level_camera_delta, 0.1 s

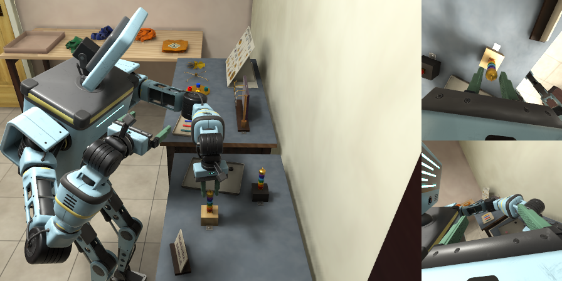R -169 552 898, 41 7 91, 90 14 -42, 110. L 10 876 963, 0 100 -1, -98 0 -21, 36. Base. Camera 1014, 1 56 83, 100 -1 0

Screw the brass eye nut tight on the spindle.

R500500500 L500500500501445500500 B500500500
